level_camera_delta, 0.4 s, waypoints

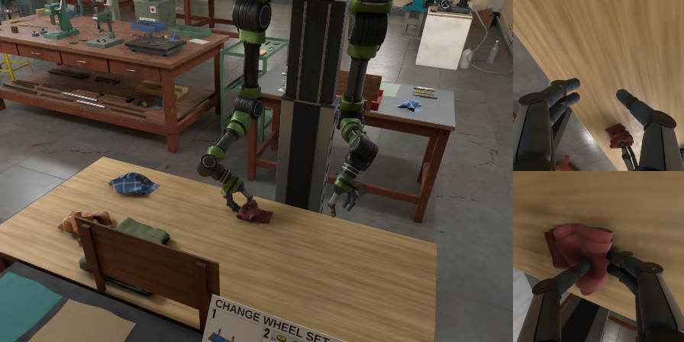R -24 1005 1319, 38 92 -9, -89 39 22, 22, tips 0 -21 145, 12 19 147, -12 19 147. L 327 859 1132, 0 100 0, -78 0 -62, 52, tips 0 35 145, 12 -34 146, -12 -35 146. Base. Camera 1832, 2 53 85, 100 -3 0

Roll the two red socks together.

R507504498500500500478t500503500i500492500m500492500 L500500500500500500499t500500500i500500500m500500500 B500500500
